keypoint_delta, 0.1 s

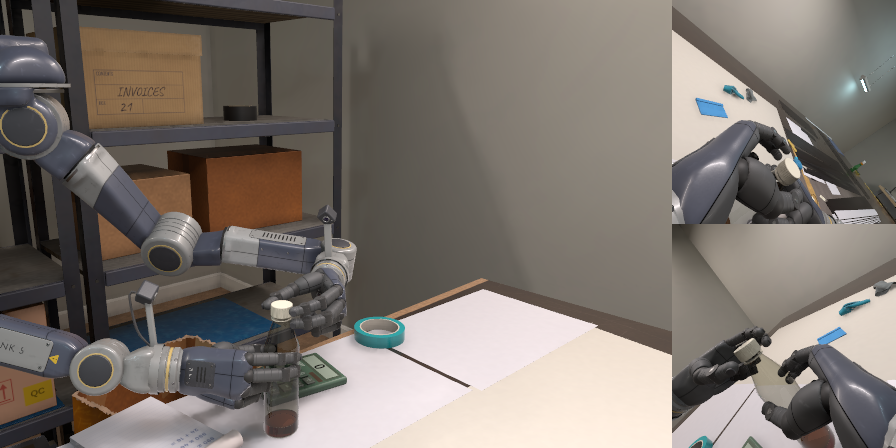R -84 383 745, 69 26 68, 72 -14 -68, 40, tips 25 24 123, 24 80 125, 7 78 125, -10 43 56, -22 42 51. L -72 307 747, -73 9 -68, -68 1 73, 47, tips 15 -15 124, 24 -78 126, 6 -78 126, -10 -40 66, -22 -38 59. Camera 499, 0 24 97, 100 0 0

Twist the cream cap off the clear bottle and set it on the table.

R498513500509503490488510511t497548474i497467491m498471488r500500500l501500500 L501501500497500503504500497t500501500i500500500m500500500r500500499l501500500
